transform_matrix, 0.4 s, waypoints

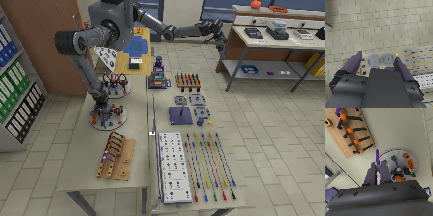R 98 -488 201, 0 -1 -100, -100 -1 0, 14. L 775 92 521, 50 6 -87, 4 -100 -5, 94. Base. Camera 581 -1140 1133, -11 68 -73, 97 24 8
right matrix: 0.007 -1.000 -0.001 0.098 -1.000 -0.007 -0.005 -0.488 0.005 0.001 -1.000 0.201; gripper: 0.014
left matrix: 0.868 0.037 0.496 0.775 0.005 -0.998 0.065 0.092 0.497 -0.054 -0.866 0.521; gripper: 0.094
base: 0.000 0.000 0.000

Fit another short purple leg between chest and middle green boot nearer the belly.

right matrix: 0.483 -0.876 -0.004 0.064 -0.876 -0.483 -0.002 -0.400 0.000 0.004 -1.000 0.155; gripper: 0.000
left matrix: 0.867 0.037 0.496 0.775 0.005 -0.998 0.065 0.092 0.498 -0.054 -0.866 0.521
